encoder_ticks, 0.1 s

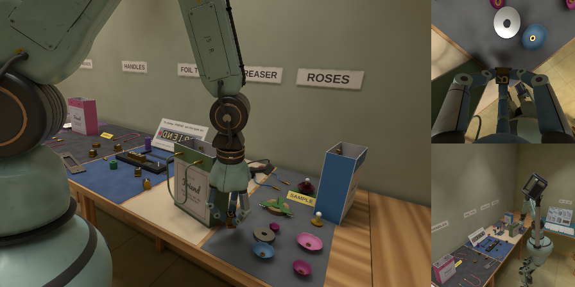R joints 40 22 135 32 15 98, 270 -227 70, 10 -2 -99, -97 -22 -10, 20, tips 0 -21 146, 16 10 146, -12 7 144. Torso joints 279. Base. Camera -151 -429 396, 82 49 -31, 53 -85 5
2501,2293,3580,2410,2218,3158,20,0,-21,146,16,10,146,-12,7,144,279,0,0,2048

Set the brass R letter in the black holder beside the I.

2489,2188,3601,2283,2240,3270,5,0,-9,141,4,-2,138,-3,3,139,279,0,0,2048
